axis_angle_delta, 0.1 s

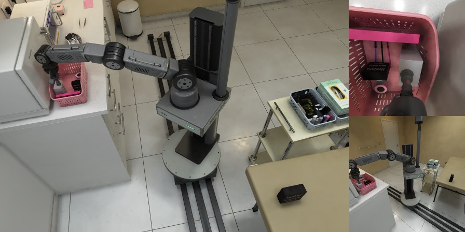R 389 -579 1011, 5 -5 -100, 89 -45 7, 0. Base. Camera 831 522 1999, -48 -37 -80, -56 83 -5

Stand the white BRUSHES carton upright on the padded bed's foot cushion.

position: -0.3 0.4 3.2; rotation: -0.82 -0.58 0.00 1.1
base: 0.0 0.0 0.0
